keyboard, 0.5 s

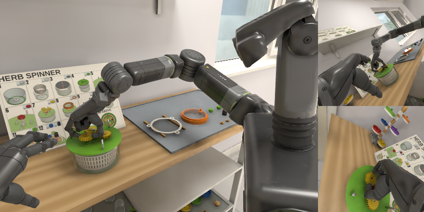R -221 361 554, 0 100 0, -100 0 1, 21, tips 17 22 106, 17 71 108, 7 45 63, -10 42 56, -22 42 51. L -226 287 322, 12 64 76, -10 77 -63, 96, tips 15 12 123, 21 -106 124, 4 -106 125, -13 -107 122, -28 -104 102. Base. Camera 467, 1 40 92, 100 -2 0

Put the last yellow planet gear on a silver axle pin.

R> d1 f11 x15
